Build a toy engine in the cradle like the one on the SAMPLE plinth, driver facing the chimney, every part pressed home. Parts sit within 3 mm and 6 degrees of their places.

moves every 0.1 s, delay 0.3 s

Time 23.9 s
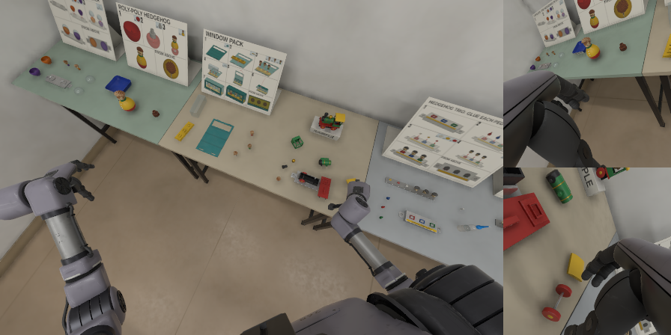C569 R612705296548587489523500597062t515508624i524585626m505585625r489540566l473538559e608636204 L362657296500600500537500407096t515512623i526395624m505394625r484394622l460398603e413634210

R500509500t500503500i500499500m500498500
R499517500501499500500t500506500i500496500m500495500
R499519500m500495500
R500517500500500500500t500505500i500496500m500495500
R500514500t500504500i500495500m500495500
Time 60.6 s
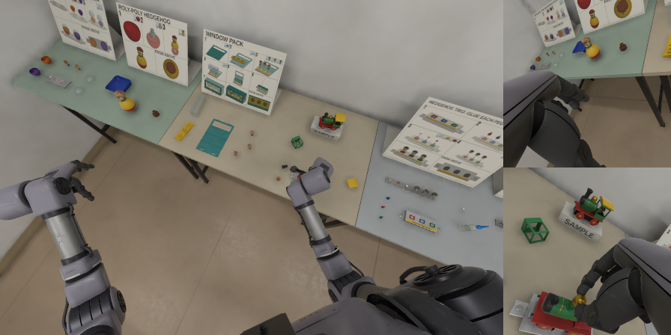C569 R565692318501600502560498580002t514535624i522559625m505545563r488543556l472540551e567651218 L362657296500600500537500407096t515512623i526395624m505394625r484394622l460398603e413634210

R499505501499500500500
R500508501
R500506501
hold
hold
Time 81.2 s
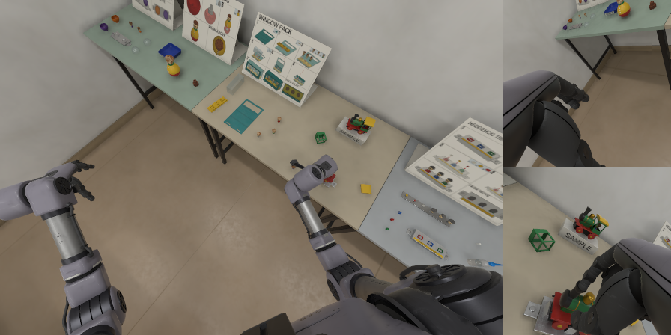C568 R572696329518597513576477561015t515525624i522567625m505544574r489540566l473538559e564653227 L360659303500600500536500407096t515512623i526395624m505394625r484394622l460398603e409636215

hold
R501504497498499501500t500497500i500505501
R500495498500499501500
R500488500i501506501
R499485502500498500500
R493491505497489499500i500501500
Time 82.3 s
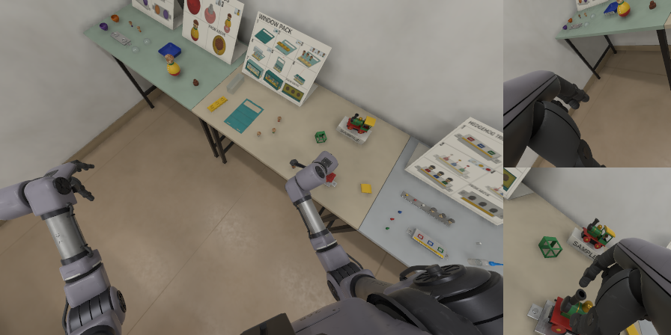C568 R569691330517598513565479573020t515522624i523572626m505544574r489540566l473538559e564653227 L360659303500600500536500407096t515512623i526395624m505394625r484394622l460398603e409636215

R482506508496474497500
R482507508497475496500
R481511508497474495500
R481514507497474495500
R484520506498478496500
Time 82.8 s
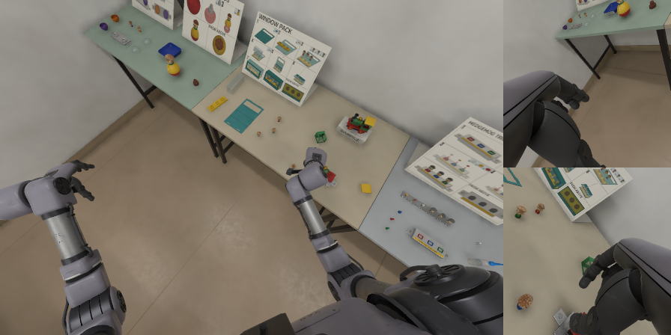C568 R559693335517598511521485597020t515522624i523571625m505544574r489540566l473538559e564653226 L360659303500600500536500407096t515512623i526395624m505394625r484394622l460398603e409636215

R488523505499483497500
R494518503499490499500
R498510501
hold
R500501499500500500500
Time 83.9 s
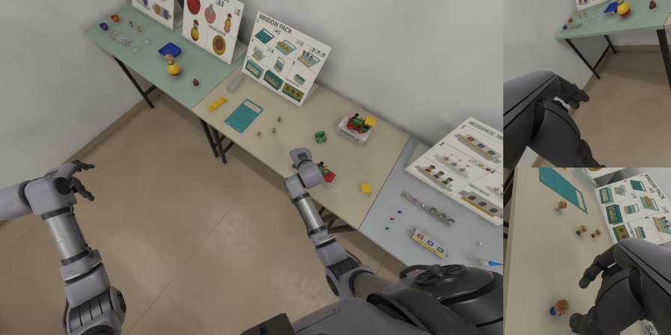C568 R550704339520597515475490596020t515522624i523571625m505544574r489540566l473538559e564653230 L360659303500600500536500407096t515512623i526395624m505394625r484394622l460398603e409636215

R500519498
R500515500500500501500
R500512501
R500509500
R500505500
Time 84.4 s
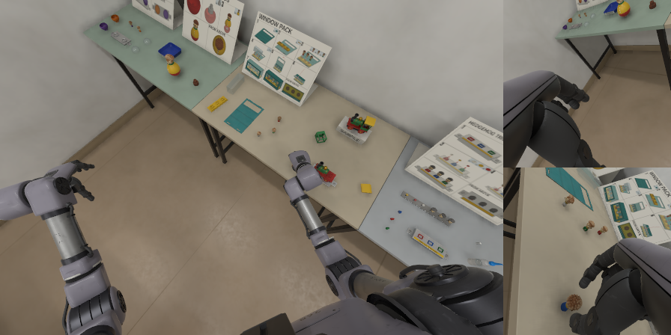C568 R549711338520597515474490596020t515522624i523571625m505544574r489540566l473538559e563653230 L360659303500600500536500407096t515512623i526395624m505394625r484394622l460398603e409636215

R500502500
hold
hold
Rt500501500i500499500
Rt500504500i500496500
hold
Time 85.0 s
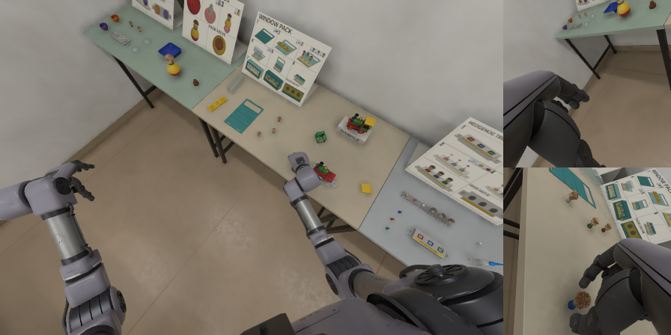C568 R549714338519597515474490596020t515522624i523571625m505544574r489540566l473538559e563653231 L360659303500600500536500407096t515512623i526395624m505394625r484394622l460398603e409636215

Rt500504500i500496500
Rt500503500i500496500
Rt500503500i500496500
Rt500503500i500496500
Rt500504500i500496500
Rt500504500i500495500
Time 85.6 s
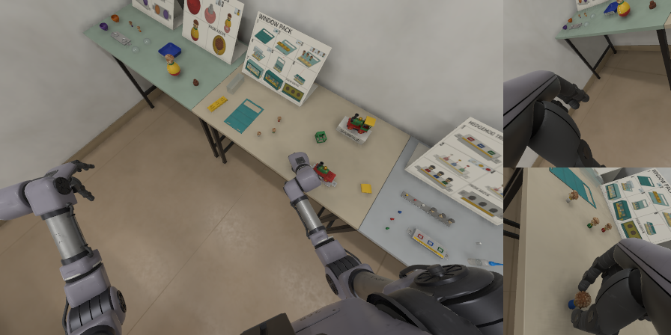C568 R549714338519597515474490596012t515528624i522565625m505544574r489540566l473538559e564653231 L360659303500600500536500407096t515512623i526395624m505394625r484394622l460398603e409636215

Rt500504500i500495500
Rt500501500i500497500
Rt501502499i500497499m500500499r500500499l500500499
Rm500500498r500500498l500500498
Rt501505499i500496499m500500497
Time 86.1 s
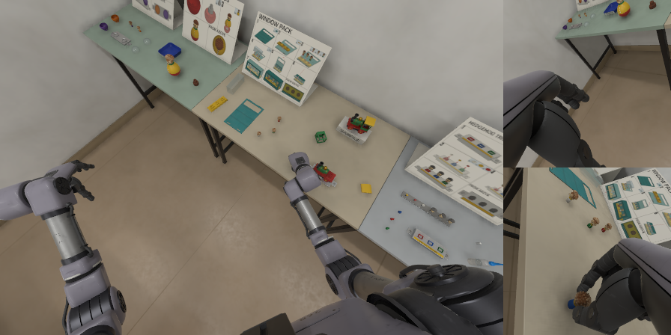C568 R549714338519597515474490596005t515531625i522560626m505544574r489540566l473538559e563653231 L360659303500600500536500407096t515512623i526395624m505394625r484394622l460398603e409636215

Rt500505499r500501498l500500498
hold
hold
R500497500
R500494500
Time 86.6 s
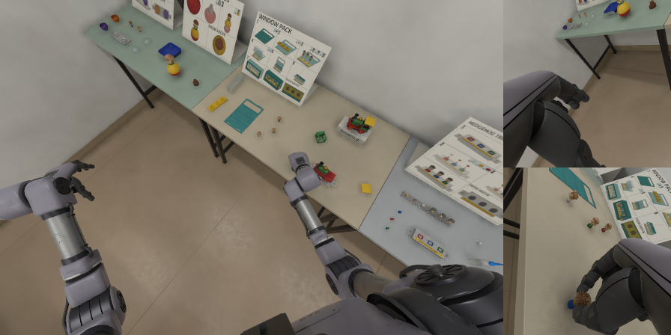C568 R549714338519597515474490596005t515532624i522560626m505544571r489541563l473538557e563653231 L360659303500600500536500407096t515512623i526395624m505394625r484394622l460398603e409636215

R500491500
R501486499500499500500
R509476492500491500500
R518467485500483500500
R525470480500476500500
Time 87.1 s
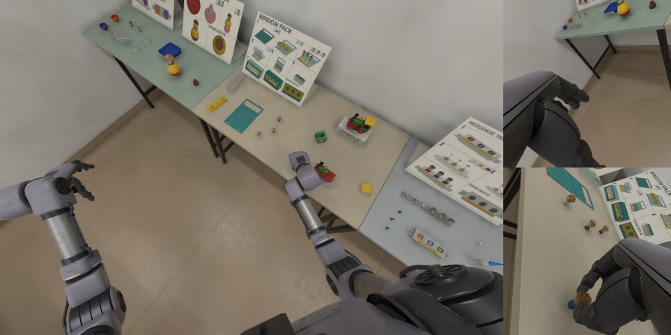C568 R549711338519597515474490596005t515532624i522560626m505544571r489541563l473538557e564653230 L360659303500600500536500407096t515512623i526395624m505394625r484394622l460398603e409636215

R526479479500472500500
R525485480500471500500
R524489481499471500500
R524492484499470500500
R524493486499470501500
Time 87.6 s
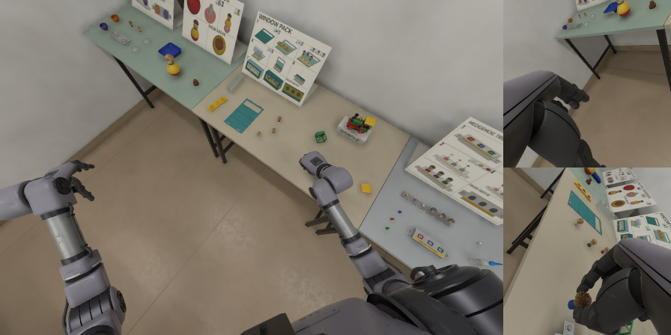C568 R559698330513597522440490579005t515532624i522559626m505544571r489541563l473538557e587649224 L360659303500600500536500407096t515512623i526395624m505394625r484394622l460398603e409636215

R523494489499471501500
R521496491499472501500
R520498493499471500500
R521499496499471500500
R519499499499472501500
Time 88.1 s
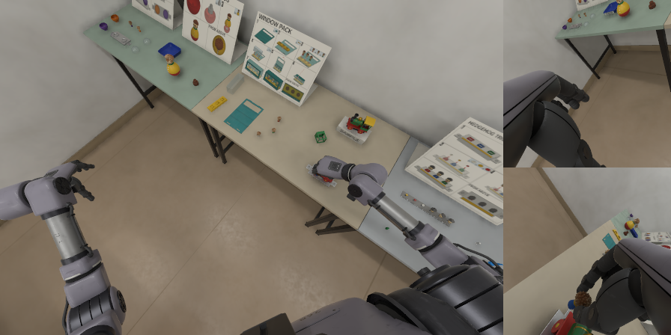C568 R571694322500597525408491537005t515532624i522559626m505544571r489541563l473538557e624626231 L360659303500600500536500407096t515512623i526395624m505394625r484394622l460398603e409636215

R517499500500471501500t502503500m500500499r500500499
R516501502500471500500
R515503505499471500500
R514505507499471500500
R514508509499472499500
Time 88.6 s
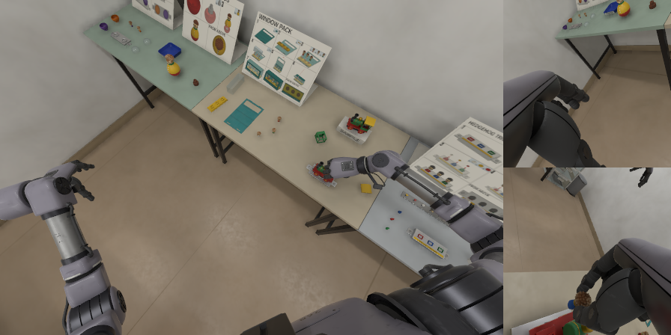C568 R580694320488597522402491484005t515531624i522559626m505544571r489541563l473538557e633611247 L360659303500600500536500407096t515512623i526395624m505394625r484394622l460398603e409636215

R512512510499474499500
R508514509499478499500
R504512506500487499500t500504499
R501508502500495499500
hold
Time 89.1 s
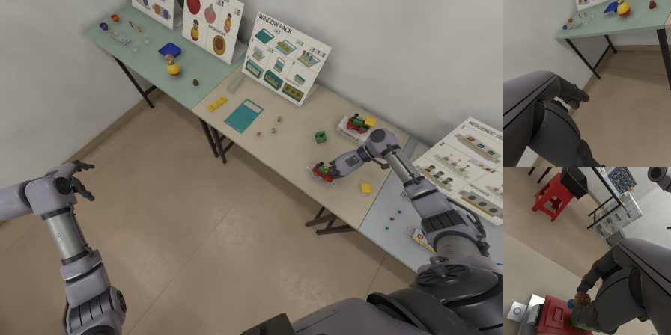C568 R587698323478597513422490438005t516531625i522559626m505544570r489541562l473538557e619625259 L360659303500600500536500407096t515512623i526395624m505394625r484394622l460398603e409636215

hold
hold
hold
R501502501
R502504501
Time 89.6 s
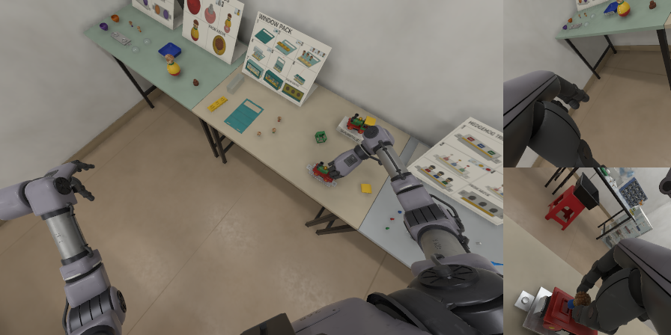C568 R588701324478597511427491432005t515532625i522559626m505544570r489541562l473538557e612629263 L360659303500600500536500407096t515512623i526395624m505394625r484394622l460398603e409636215

hold
hold
hold
R500502500499499500500
R500504500
hold
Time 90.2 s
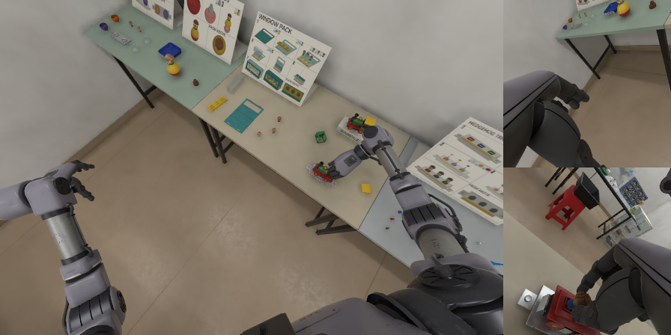C568 R588702324478597511427491432005t515532625i522559626m505544570r489541562l473538557e611629264 L360659303500600500536500407096t515512623i526395624m505394625r484394622l460398603e409636215

R500501501
hold
hold
R500501500
hold
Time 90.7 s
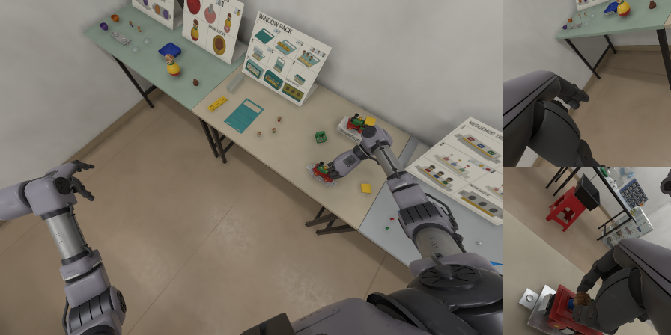C568 R588703325478597510428490432005t515532625i522559626m505544570r489541562l473538557e610630265 L360659303500600500536500407096t515512623i526395624m505394625r484394622l460398603e409636215

R500501500
hold
hold
Rt500502499i500497499
Rt500501500i500499500
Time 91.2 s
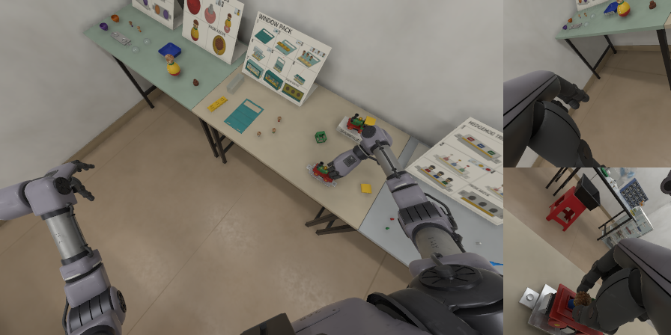C568 R588703325478597510428490432005t515532625i522559626m505544570r489541562l473538557e609630265 L360659303500600500536500407096t515512623i526395624m505394625r484394622l460398603e409636215

Rt500499500i500501500
hold
Rt500499500i500501500
Rt500499500i500501500
Rt500497500i500503500
Rt500494500i500507500m500500502r500500502l500500501
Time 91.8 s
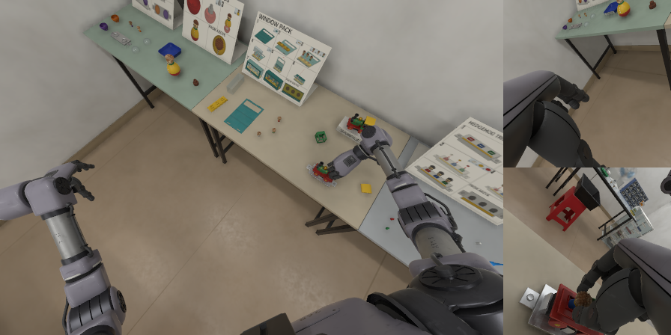C568 R588703325478597510428490432006t515531625i522560626m505544570r489541562l473538557e609630265 L360659303500600500536500407096t515512623i526395624m505394625r484394622l460398603e409636215

Rt500491500i501509500m500500503r500499503l500500502
Ri501508500
Rt500497500m500500502l500500502
Rr500500501
hold
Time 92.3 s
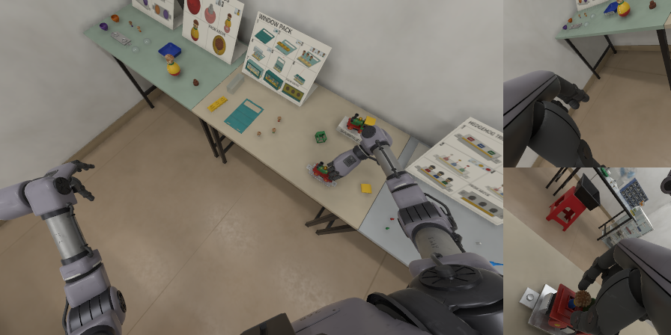C568 R588703325478597510428490432018t515523625i522569626m505543573r489540564l473538558e609630265 L360659303500600500536500407096t515512623i526395624m505394625r484394622l460398603e409636215

hold
R500499500
R500494500
R501488500
R501484500
R500484500
R500491499
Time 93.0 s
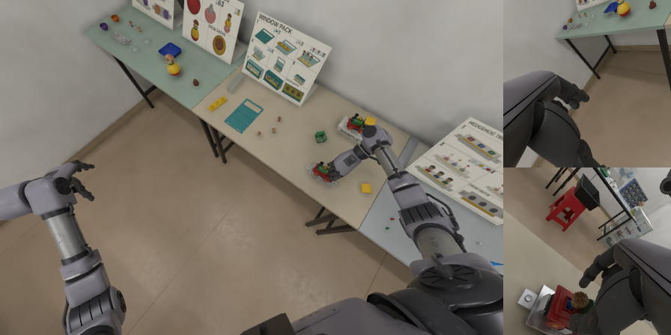C568 R588701325478597510428491432021t515522625i523572626m505543574r489540566l473538559e610630265 L360659303500600500536500407096t515512623i526395624m505394625r484394622l460398603e409636215

R500497500
hold
hold
R500493500t500499500
R500487500t500496500i500503500
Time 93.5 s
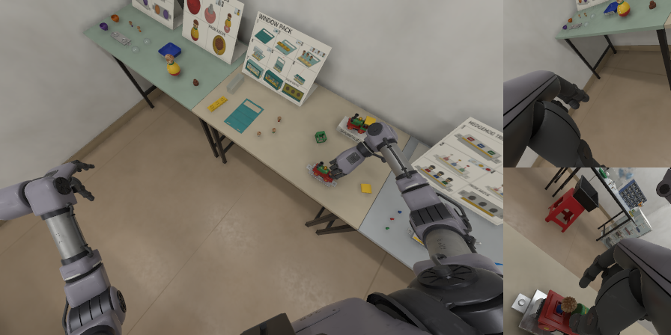C568 R588696325478597510428491432021t515522625i523572626m505543574r489540566l473538559e614627263 L360659303500600500536500407096t515512623i526395624m505394625r484394622l460398603e409636215

R501490500t500492500i501507500
Rt500490500i501509500
Rt500493500
hold
hold
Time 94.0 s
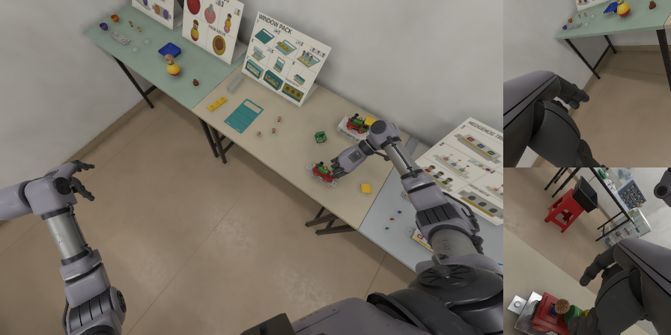C568 R588692325478597510428491432029t515516625i523577626m505543574r489540566l473538559e617625263 L360659303500600500536500407096t515512623i526395624m505394625r484394622l460398603e409636215

B501500499
B504501494
B510501484
B518502473
B525502461
R499499502 B531503452
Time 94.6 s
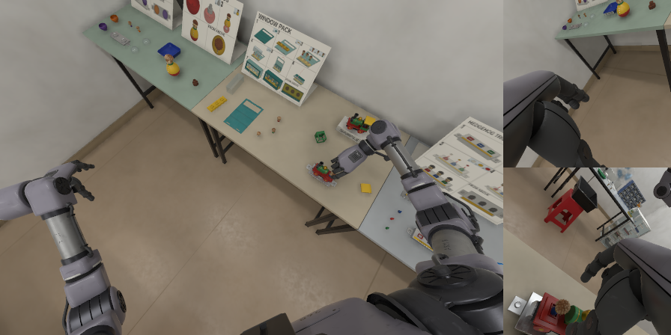C568 R589693324478597510427490432036t515511625i524581626m505543574r489540566l473538559e617625263 L360659304500600500535500406096t515512623i526395624m505394625r484394622l460398603e409636216

B536503443
B542503435
B546503429
B548503425
R500500499500499500500 B549503422
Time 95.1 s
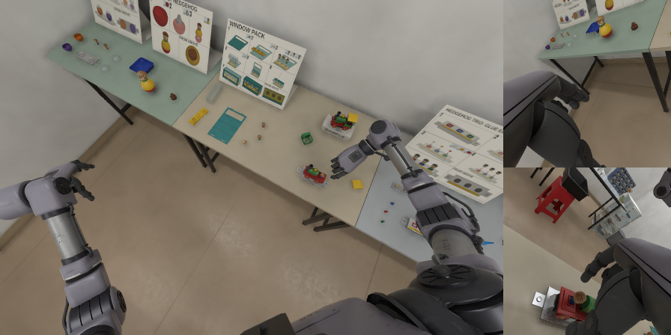C569 R591693319478597510426490434036t515511625i524581626m505543574r489540566l473538559e619625257 L363660303500600500533500406096t515512623i526395624m505394625r484394622l460398603e410636215

R501500500 B550502421
R501500500500500500500 B550502422
B548503424
R500500500 B545503429
B541503436
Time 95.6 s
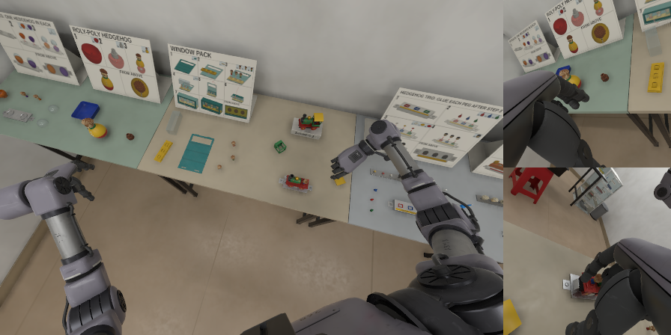C569 R593693324478597510426490433036t515511625i524581626m505543574r489540566l473538559e620625262 L364659309500600500533500406096t515512623i526395624m505394625r484394622l460398603e411636221

B537503442
B531502451
B525502461
B518502472
B510501484
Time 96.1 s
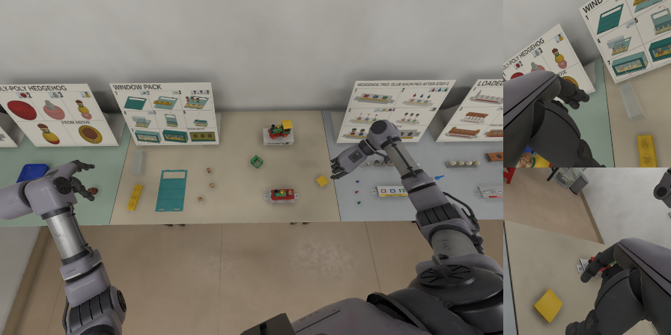C569 R594692321478597510426490433036t515511625i524581626m505543574r489540566l473538559e622624258 L366658304500600500534500406096t515512623i526395624m505394625r484394622l460398603e414635215

hold
hold
hold
hold
hold
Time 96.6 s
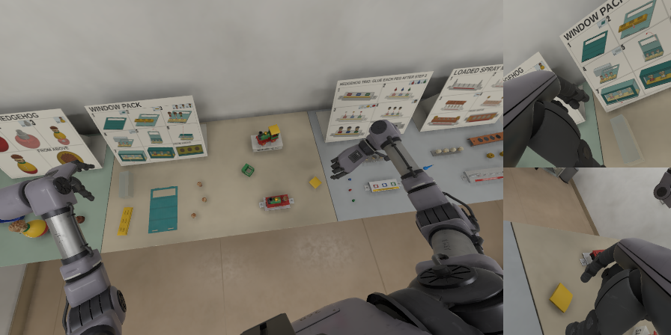C568 R591693323478597510428490431036t515511625i524581626m505543574r489540566l473538559e620625261 L363659300500600500536500407096t515512623i526395624m505394625r484394622l460398603e413636212

hold
R486505501502500502500
R471510503503500504500
R457511504504499505500
R451508506505499506500
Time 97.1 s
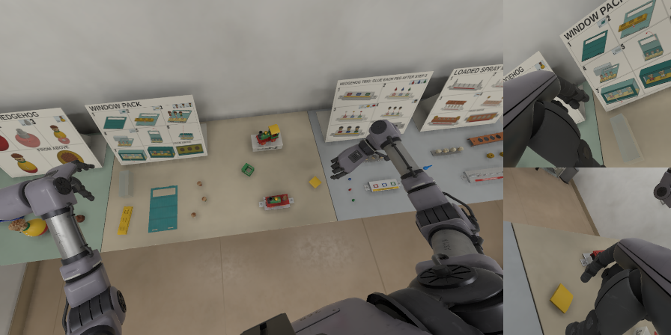C568 R591693323478597510428490431036t515511625i524581626m505543574r489540566l473538559e620625261 L363659300500600500536500407096t515512623i526395624m505394625r484394622l460398603e413636212

R449505506506500506500
R449504506506500506500
R448504506506499507500
R448504506506499507500
R448504506506500507500
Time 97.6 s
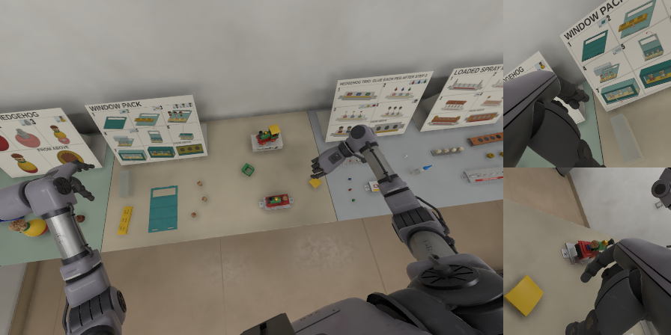C568 R569697326469593517430489429036t515511625i524581626m505543574r489540566l473538559e609635260 L363659300500600500536500407096t515512623i526395624m505394625r484394622l460398603e413636212

R449504505506500507500
R448503506506499507500
R448503506505499507500
R449503506505500506500
R448505506506500506500
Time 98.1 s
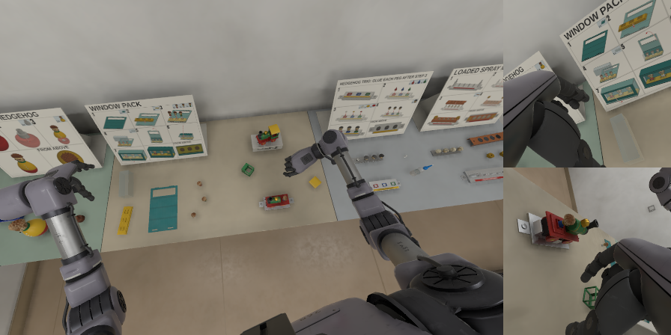C569 R540699329457586526432488428036t515511625i524581626m505543574r489540566l473538559e590644259 L363659300500600500536500407096t515512623i526395624m505394625r484394622l460398603e413636212

R447505506506499507500
R449505506505499507500
R455506505505500506500
R463507504504500505500
R477506502503500503500
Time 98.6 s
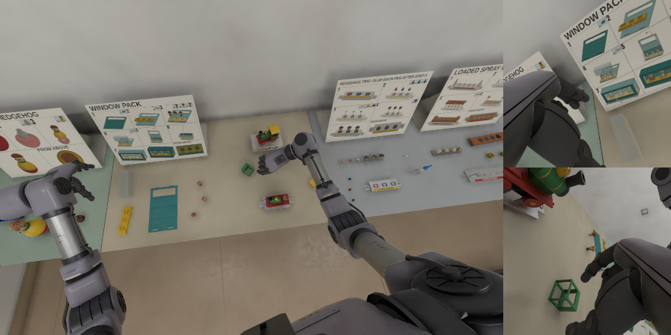C569 R511701333446577534435487425036t515511625i524581626m505543574r489540566l473538559e569648261 L363659299500600500536500407096t515512623i526395624m505394625r484394622l460398603e413636212

R489503501
R498502500
hold
hold
R501509499t500503500i500498500
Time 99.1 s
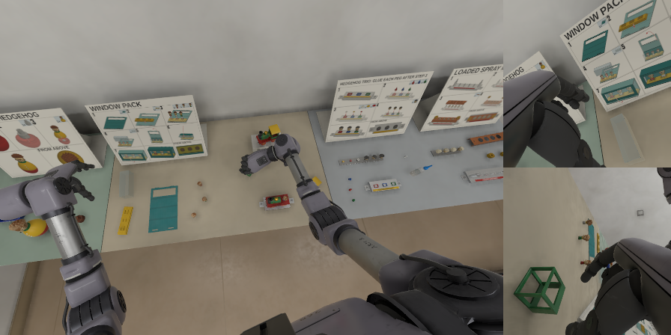C568 R494704335440571538436487424036t515511625i524581626m505543574r489540566l473538559e557647263 L363659300500600500536500407096t515512623i526395624m505394625r484394622l460398603e413636212

R501519498t500507500i499495500
R500520498500500501500t500506500
R500517499t500504500i499494500
R500514500t500503500i499494500
R500510500t500504500i499493500
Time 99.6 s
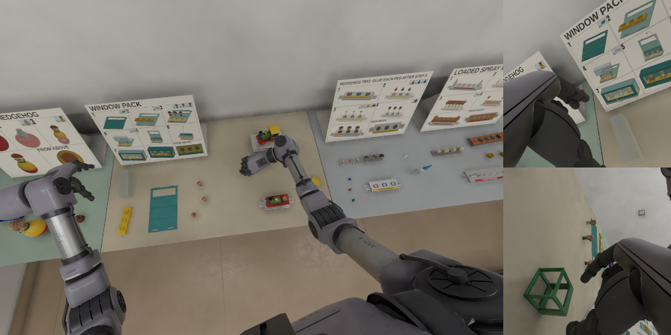C568 R495708334441571538436487424032t515514625i523579626m505543574r489540566l473538559e556646264 L363659300500600500536500407096t515512623i526395624m505394625r484394622l460398603e413636212

R500505500t500504500i499493500
Rt500501500i500498500
Rt502513497i499486496m500500499r500500499l500500499
Rt503526493i498474490m500500497r500500497l500500497
Rt504536487i497465484
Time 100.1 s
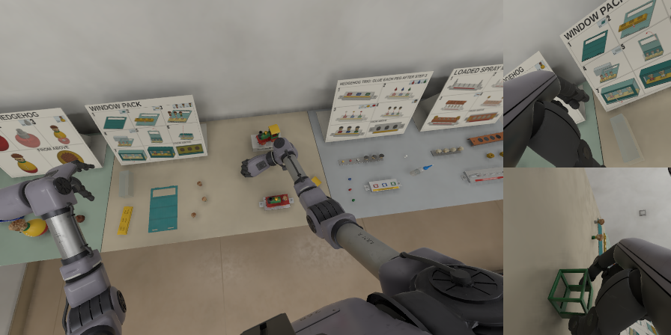C568 R494714334440570538436487424023t514519625i523571626m505543574r489540566l473538559e555644268 L363659300500600500536500407096t515512623i526395624m505394625r484394622l460398603e413636212

R500500500m500500497r500500497l500500498
Rt506536488i497466485m500500497r500500497l500500498
Rt508535488m500500497l500500498
R500499500t509535488m500500497r500500497l500500498
R500493500
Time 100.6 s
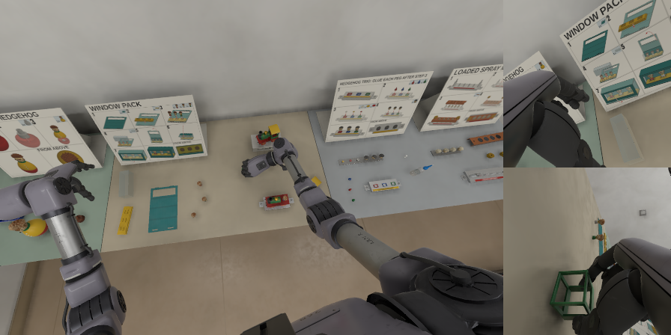C569 R494714334440570538436487424019t511522624i522568625m505544570r489540562l473538556e555644268 L363659300500600500536500407096t515512623i526395624m505394625r484394622l460398603e413636212

R500485499499501499500t510535488m500500497r500501497l500501498
R504472496494506496500
R508463492488512494500m500500497r500501498l500501498
R511466489483517493500
R512474489481520492500
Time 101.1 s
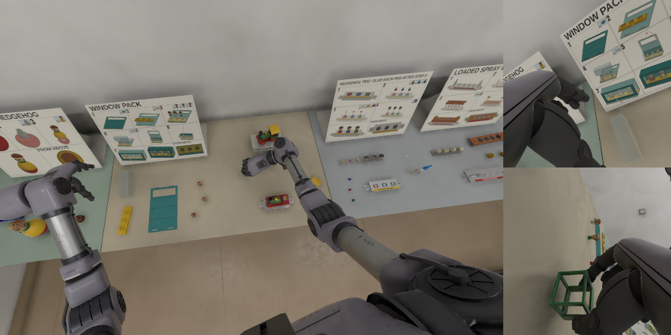C568 R495710334442572538435486426019t512521624i522568625m505544566r488541558l473539553e556646265 L363659300500600500536500407096t515512623i526395624m505394625r484394622l460398603e413636212

R513482489481522492500t508536487m500501499r500502499l500501499
R513486488481522493500
R514488488481523494500
R514490488482524495500
R514492488483524496500
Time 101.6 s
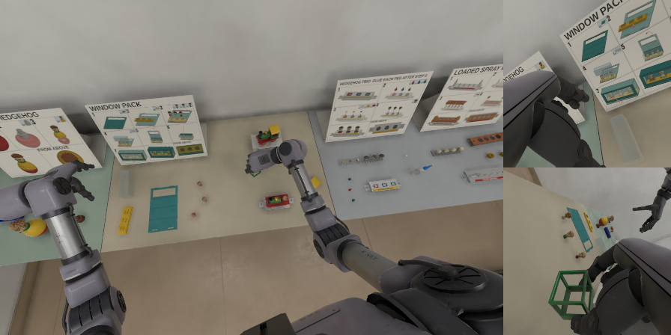C568 R502696328465589528412479459020t513521624i522568626m505544563r488543556l472540551e560651251 L363659300500600500536500407096t515512623i526395624m505394625r484394622l460398603e413636212

R515493488483524497500
R515494488483524498500
R515495488484524499500
R516496488485525500500
R517497487485526501500
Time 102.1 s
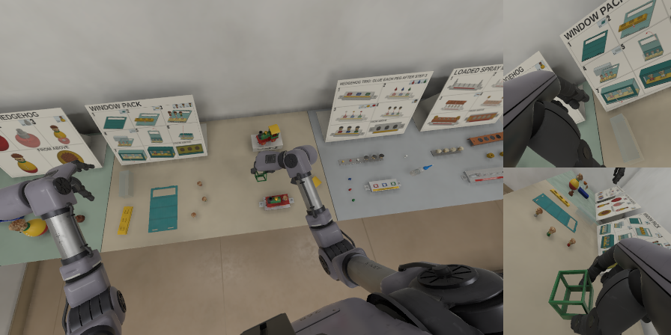C569 R511691320481598508402480509020t513522624i522568626m505545563r488543556l472540551e564653241 L363659300500600500536500407096t515512623i526395624m505394625r484394622l460398603e413636212

R517498487486525502500
R518499487486526503500t509536487i497465484
R518500487486526504500
R518501486487526506500
R519501486488526507500
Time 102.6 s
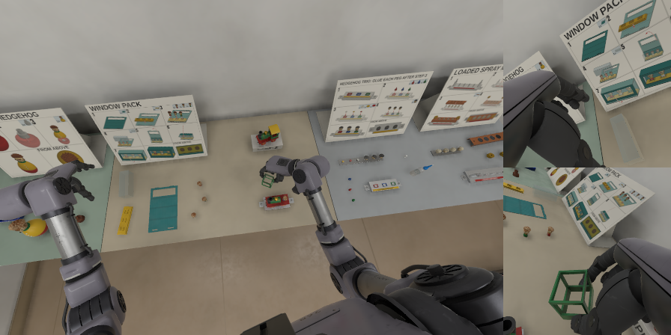C568 R520689313478597490419488557020t513522624i522568626m505545563r488543556l472540551e570653230 L363659300500600500536500407096t515512623i526395624m505394625r484394622l460398603e413636212

R519502485488525508500
R519504485488525510500
R519505485489525511500
R520507484489525512500
R520509484490524513500
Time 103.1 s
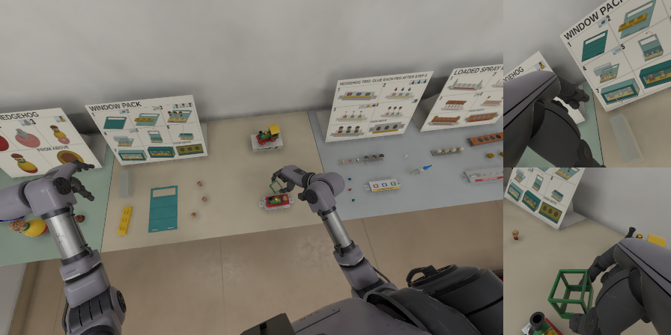C568 R529689305459589482456498590020t515521624i522568626m505545563r488543556l472540551e582651216 L363659300500600500536500407096t515512623i526395624m505394625r484394622l460398603e413636212

R518512485491522513500
R515514488493518511500
R509512493496511507500
R503508497498504503500
hold
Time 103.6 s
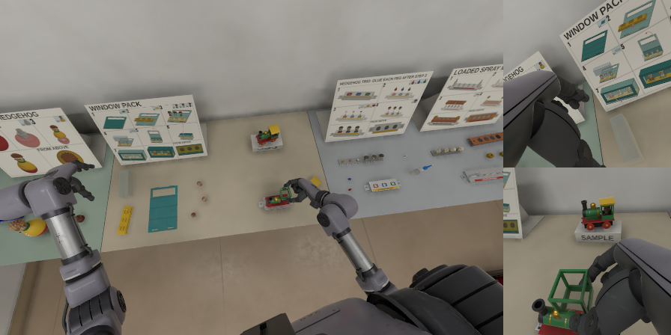C569 R538693297433574490498512599020t515521624i522568626m505545563r488543556l472540551e595643201 L363659300500600500536500407096t515512623i526395624m505394625r484394622l460398603e413636212

hold
hold
R499503500501500499500
R499507500
R499509500500501499500
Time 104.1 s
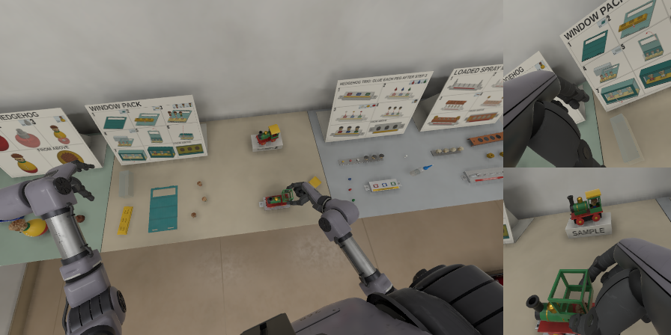C568 R540696296429570492504514599020t515521624i522568626m505545563r488543556l472540551e597641199 L363659300500600500536500407096t515512623i526395624m505394625r484394622l460398603e413636212

R500510500
R500511500
R500511500
R500511500
R500511500
